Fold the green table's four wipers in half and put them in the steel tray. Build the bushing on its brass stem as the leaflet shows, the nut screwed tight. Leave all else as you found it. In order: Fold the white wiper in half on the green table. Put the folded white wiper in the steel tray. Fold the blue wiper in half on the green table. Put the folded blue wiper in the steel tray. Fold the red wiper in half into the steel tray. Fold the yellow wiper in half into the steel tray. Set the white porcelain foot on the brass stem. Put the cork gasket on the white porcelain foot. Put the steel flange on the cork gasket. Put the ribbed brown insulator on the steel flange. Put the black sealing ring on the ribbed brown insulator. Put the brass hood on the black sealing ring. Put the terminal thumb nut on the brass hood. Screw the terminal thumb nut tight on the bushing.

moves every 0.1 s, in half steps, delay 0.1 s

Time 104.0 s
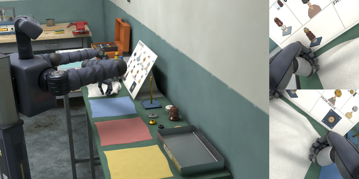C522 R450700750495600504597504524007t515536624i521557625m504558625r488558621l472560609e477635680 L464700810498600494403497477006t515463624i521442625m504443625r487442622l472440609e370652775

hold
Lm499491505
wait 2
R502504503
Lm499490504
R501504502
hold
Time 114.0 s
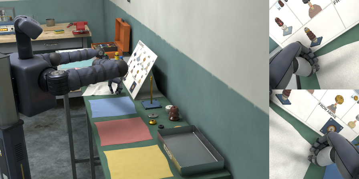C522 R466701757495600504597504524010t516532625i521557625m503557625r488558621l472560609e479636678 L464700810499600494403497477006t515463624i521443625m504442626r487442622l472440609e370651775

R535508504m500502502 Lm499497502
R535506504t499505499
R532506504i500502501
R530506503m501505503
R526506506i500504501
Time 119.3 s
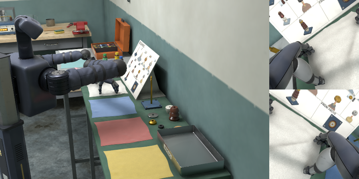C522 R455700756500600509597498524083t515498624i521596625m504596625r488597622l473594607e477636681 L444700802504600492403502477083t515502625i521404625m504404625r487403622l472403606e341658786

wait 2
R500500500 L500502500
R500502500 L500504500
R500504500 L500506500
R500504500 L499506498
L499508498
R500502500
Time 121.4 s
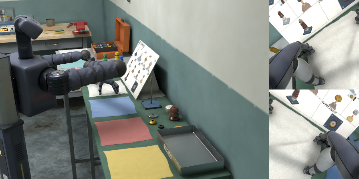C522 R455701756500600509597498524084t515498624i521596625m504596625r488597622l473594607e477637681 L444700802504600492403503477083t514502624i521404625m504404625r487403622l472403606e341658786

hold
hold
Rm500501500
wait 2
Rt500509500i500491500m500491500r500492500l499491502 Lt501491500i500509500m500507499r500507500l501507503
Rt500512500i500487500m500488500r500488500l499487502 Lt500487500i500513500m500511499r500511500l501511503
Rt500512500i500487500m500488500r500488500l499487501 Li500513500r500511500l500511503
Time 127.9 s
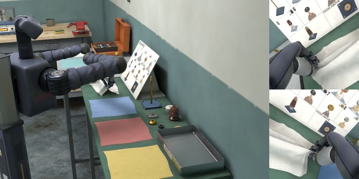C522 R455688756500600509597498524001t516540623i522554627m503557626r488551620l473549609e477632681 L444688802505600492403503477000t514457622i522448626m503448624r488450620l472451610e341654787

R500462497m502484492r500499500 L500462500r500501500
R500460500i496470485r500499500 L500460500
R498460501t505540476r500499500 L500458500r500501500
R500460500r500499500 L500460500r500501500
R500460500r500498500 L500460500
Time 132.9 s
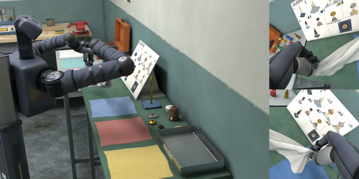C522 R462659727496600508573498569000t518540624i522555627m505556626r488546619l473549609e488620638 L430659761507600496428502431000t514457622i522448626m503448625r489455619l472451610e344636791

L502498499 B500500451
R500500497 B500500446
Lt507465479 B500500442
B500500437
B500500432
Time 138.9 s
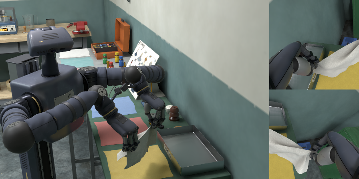C522 R497659526506600506588498452000t514540623i522554627m505558627r488546619l473549609e414620475 L519659567498600491412503548000t513455622i522448626m504446626r489455619l472451610e524635653

B500500579
B500500578
B500500575
B500500570
B500500563
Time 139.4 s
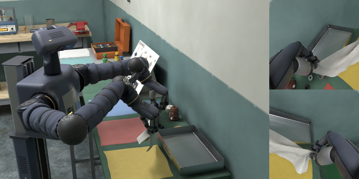C522 R516659558504600508598498479000t515540623i522554627m505558627r488546619l473549609e451620485 L525659604501600491402503521000t513455622i522448626m504446626r489455619l472451610e505636688

R499498498 B500500555
B500500546
B500500536
L500500497 B500500526
R499500496 B500500515
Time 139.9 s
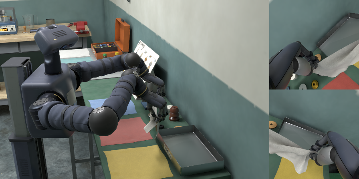C522 R522659580503600508600498496000t515540623i522554627m505558627r488546619l473549609e474620497 L524659626502600491400503503000t513455622i522448626m504447626r489455619l472451610e488636707

L499498496
L499498496
R499500498
hold
hold
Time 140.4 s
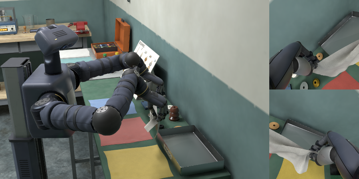C522 R523659581503600509600498498000t515540623i522554627m505558627r488546619l473549609e477620499 L524659628503600492400503501000t513455622i522448626m504447626r489455619l472451610e485635709

hold
hold
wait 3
R505500494500498500500 L501500494500498500500
R510500486500496500500 L502500486500496500500
R513502476500494500500 L505502477500496500500
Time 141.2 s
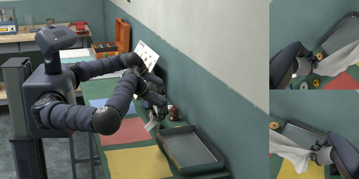C522 R523659581503600509600498499000t515540623i522554627m505558627r488546619l473549609e476620499 L524659628503600491400503501000t513455622i522448626m504447626r489455619l472451610e486635708

R518502470500494500500 L506502471500494500500
R523502467500492500500 L508502467500492500500
R525502463500492500500 L509502464500490500500
R525502463500490500500 L509502461500490500500
R524502461500490500500 L509502461500490500500
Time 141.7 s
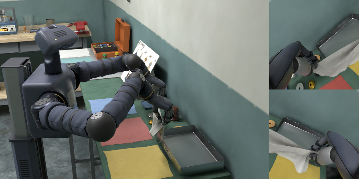C522 R528659573502600508600498505000t515540623i522554627m505558627r488546619l473549609e472624493 L526659620503600492400502495000t513455622i522448626m504447626r489455619l472451610e491635700

R525502460500490500500 L509502461499490498500
R526502461502490499500 L509502461499490498500e516492457
R526502461502490499500 L510502459500490500500e513474456
R524502458500490500500 L509502454500490500500e512468455
R523502457500490500500 L508502453500490500500e512474447
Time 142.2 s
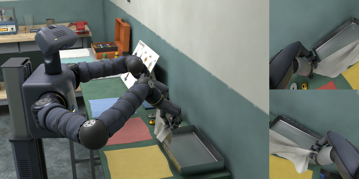C522 R535660563501600509599498514000t515540623i522554627m505558627r488546619l473549609e467627487 L528660609503600491401502486000t513455622i522448626m504447626r489455619l472451610e495632688

R525502455499490498500 L509502454500488500500
R527504469500492500500 L511504467
R527506483500494500500 L514506482500496500500
R529512499 L522512497
R528516505e517502513 L526518506499498498500
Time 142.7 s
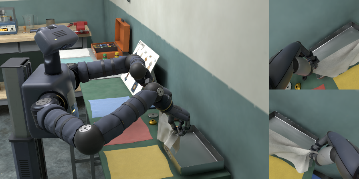C522 R542661553500600509597498522000t515540623i522554627m505558627r488546619l473549609e464629485 L532661599504600492402502478000t513455622i522448626m504447626r489455619l472451610e498629677

R525518507e513496511 L526518509
R519514506e511500509 L519514506
R508508504 L511508505
R501502502
hold
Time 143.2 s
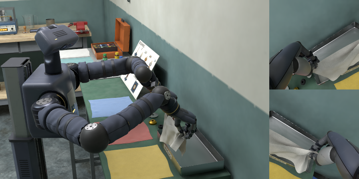C522 R548665554500600509597498523000t515540623i522554627m505558627r488546619l473549609e467630488 L537665600505600492403503477000t513455622i522448626m504447626r489455619l472451610e498631677

hold
hold
R500500500
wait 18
R500502500 L497502500
R497508500 L497508500
R497510500 L497510500
R497512500 L497510500501500502500
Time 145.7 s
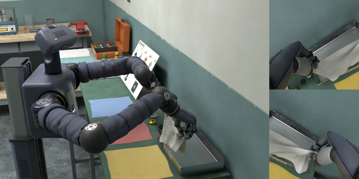C522 R548666555501600509597497523000t515540623i522554627m505558627r488546619l473549609e467630487 L537666600505600492403503477000t513455622i522448626m504447626r489455619l472451610e498631678

R497512500 L497510500
R497512500 L497512500
R497510500 L497512500
R499510498 L497512500
R500510500 L500510500
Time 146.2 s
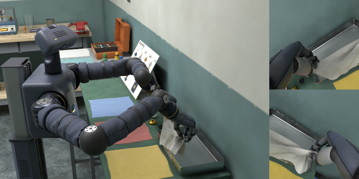C522 R547669554500600509597497523000t515540623i522554627m505558627r488546619l473549609e467631487 L536669600504600492403502477000t513455622i522448626m504447626r489455619l472451610e498633677

R500512500 L500510500
R498512501 L500510500
R500512500 L498512501
R502510499 L501510502
R503510500 L503510500
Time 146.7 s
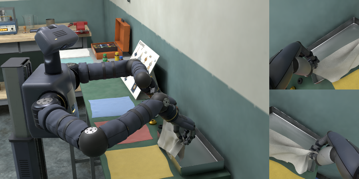C522 R547672554500600509597498523000t515540623i522554627m505558627r488546619l473549609e467633487 L536672600504600492403502477000t513455622i522448626m504447626r489455619l472451610e498635678

R504510502 L504510502
R506510501 L504510502
R506510501 L506510501
R507508503 L507510503
R507506503 L507508503
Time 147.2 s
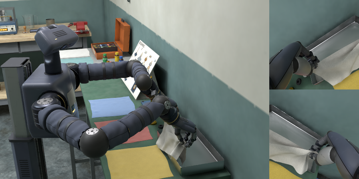C522 R548675554500600509597498523000t515540623i522554627m505558627r488546619l473549609e467634487 L537675600504600492403502477000t513455622i522448626m504447626r489455619l472451610e498636678

R507506503 L510506503
R508508501 L510506503
R508508501 L508508501
R508506501 L507508503
R508506501 L507506503
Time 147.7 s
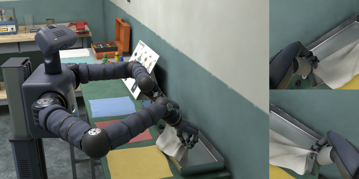C522 R550677555500600509597498523000t515540623i522554627m505558627r488546619l473549609e469635488 L540677601504600492403502477000t513455622i522448626m504447626r489455619l472451610e498638678

R508508501 L508506501
R510508503 L510508503
R508506504 L510508503
R507506503 L508506504
R508506501 L507506503
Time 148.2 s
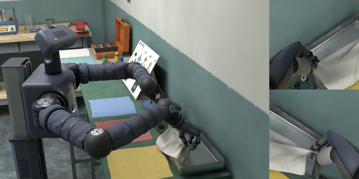C522 R553679556500600509597498523000t515540623i522554627m505558627r488546619l473549609e470636490 L542679601504600492403502477000t513455622i522448626m504447626r489455619l472451610e498639678

R508506501 L508506501
R508506501 L508506501
R510506503 L510506503
R510506503 L510508503
R510506503 L510506503
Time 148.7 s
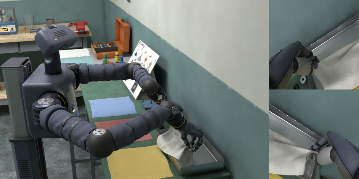C522 R555681556500600509597498523000t515540623i522554627m505558627r488546619l473549609e472637491 L544681602504600492403502477000t513455622i522448626m504447626r489455619l472451610e498640678

R508508501 L508506501
R508508501 L508506501
R508506501 L507506503e500496503
R510506503 L508506504
R508506504 L510506503
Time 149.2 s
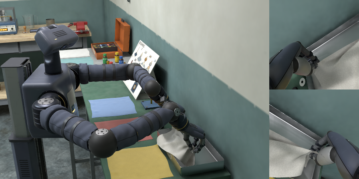C522 R558683557500600509597498523000t515540623i522554627m505558627r488546619l473549609e473638493 L547683602504600492403502477000t513455622i522448626m504447626r489455619l472451610e498640678

R507506503e505498504 L510508503
R508506501e505496504 L508506501
R508506501 L508506501
R508508501 L507506503
R508508501 L507508503
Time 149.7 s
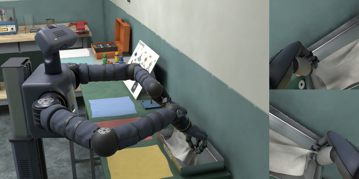C522 R560684557500600509597498523000t515540623i522554627m505558627r488546619l473549609e475637494 L549684603504600492403502477000t513455622i522448626m504447626r489455619l472451610e498641678

R508506501 L508508501
R507506503 L508508501
R508506501 L508508504
R508506501 L508506504
R510508503 L508506501
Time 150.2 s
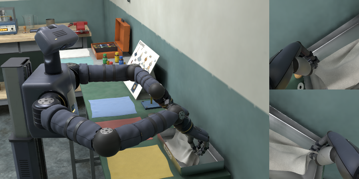C522 R562686558500600509597498523000t515540623i522554627m505558627r488546619l473549609e476639496 L551686603504600492403502477000t513455622i522448626m504447626r489455619l472451610e498642678

R510508503 L508508501
R508508501 L507508503
R507506503 L507506503
R507506503 L508506501
R508508501 L508508501
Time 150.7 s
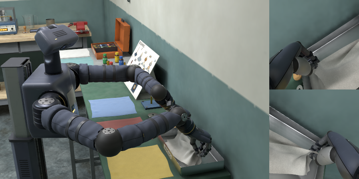C522 R565688558500600509597498523000t515540623i522554627m505558627r488546619l473549609e478640498 L554688604504600492403502477000t513455622i522448626m504447626r489455619l472451610e498643678

R508508501 L507508503
R507508503 L507508503
R507506503 L510508503
R508506501 L508508501
R508508501 L507508503
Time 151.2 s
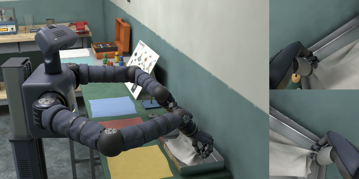C522 R567691559500600509597498523000t515540623i522554627m505558627r488546619l473549609e479641499 L556691604504600492403502477000t513455622i522448626m504447626r489455619l472451610e498644678

R507508503 L507508503
R507508503 L507506503
R508508501 L507506503
R508508501 L508508501
R507508503 L508508501
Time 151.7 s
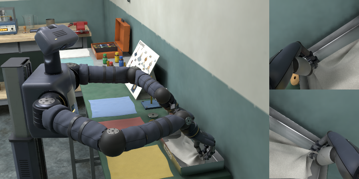C522 R569693559500600509597498523000t515540623i522554627m505558627r488546619l473549609e481642501 L558693605504600492403502477000t513455622i522448626m504447626r489455619l472451610e498645677

R506508501 L507508503
R506508501 L507508503
R507508503 L507508503
R508508501 L507508503
R508508501 L507508503
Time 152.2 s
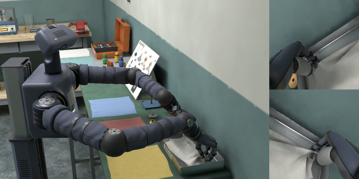C522 R571695560500600509597498523000t515540623i522554627m505558627r488546619l473549609e482643503 L560695605504600492403502477000t513455622i522448626m504447626r489455619l472451610e498647677

R507508503 L506508501
L503506500
hold
hold
L500498500
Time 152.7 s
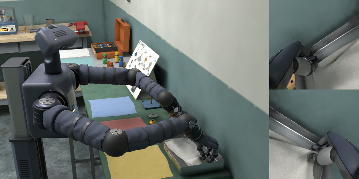C522 R572697560500600509597498523000t515540623i522554627m505558627r488546619l473549609e482644504 L561697606504600492403502477000t513455622i522448626m504447626r489455619l472451610e498648676

hold
hold
hold
L501498502
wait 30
R500504500 L498504501
R500508500 L500506500
R500508500 L500508500
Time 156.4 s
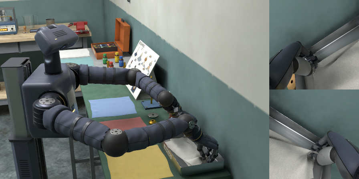C522 R572697560500600509597498523000t515540623i522554627m505558627r488546619l473549609e482644504 L561697606504600492403502477000t513455622i522448626m504447626r489455619l472451610e498648676

R503506500 L500508500
R501504502 L501506502
hold
hold
hold
R499498498t505536480i497474487m499486492r500502501l499502501 L499500498500500497500t507470483i496525488m501511494r499498501l500499500
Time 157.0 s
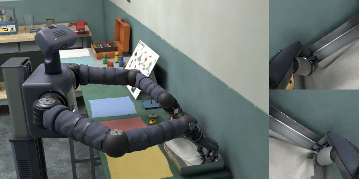C522 R572698560500600509597498523000t515540623i522554627m505558627r488546619l473549609e483645504 L562698606504600492403502477000t513455622i522448626m504447626r489455619l472451610e498649676

Rt503518492i498489495m499495496r500509502l497509501 L499498498t504487494i498510495m500501497r499490502l499493500
Rt501495500i499508500m499505498r499518503l499516501 Lt502509501i499490500m500490499r499485502l500486500
R500498500t500486501i500514499m501509498r500514501l500519500 Lt502517502i499485500m499487499r499482502l500482500
Rt500483501i500516499m500510499r500510501l502512499 Lt503521503i499481500m500488500l501488500
Rt500487501i500509498m500506500r500506500l501506499 Lt501514502i499490499m500493500r500492501l501493499
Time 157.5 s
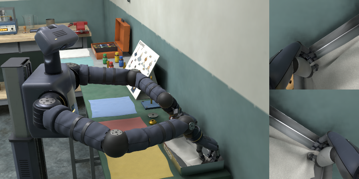C522 R572698560500600509597498523015t515534624i521563626m504564625r488562621l471566610e483645504 L562698606505600492403503477013t515465623i521438626m504437625r487438621l472435610e498649676

Rt500496500i500501499 Lt500505501i500498499m500497501l501497499
Rl500501500
Rt500503500i500502500m500501500r500499500l500498500 L501500502t500499500l500499500
Rt501509499i500499500m500499500r500498500 Li500501500
Rt501516496i500496499m500497499
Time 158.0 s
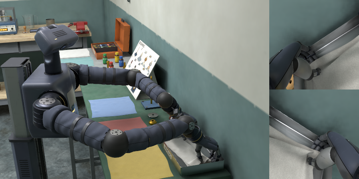C522 R572698560501600509597497523026t515527624i521569625m504568625r488566621l472568609e482645504 L562698606505600492403503477026t515474624i521433625m504433625r488433622l473431609e498649676

Rt502521493i500490498m500495498
Rt501514495i500493498m500496499r500499500l500498500
Rt499486503i500503501m500502501r500503500l500502500
Rt498478506i500506502m500503502r500503500
R501500502
